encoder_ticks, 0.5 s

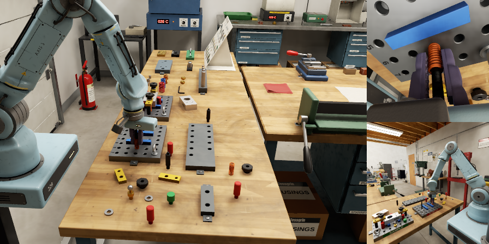R joints -4 31 22 131 -36 28 -37, 412 136 41, -1 -1 -100, 98 -17 0, 16. Torso joints 568. Base. Camera 617 -812 600, -4 89 -45, 100 5 2
2003,2397,2294,3534,1637,2362,1626,16,568,0,0,2048

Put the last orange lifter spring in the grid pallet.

2010,2399,2301,3533,1643,2363,1618,31,568,0,0,2048
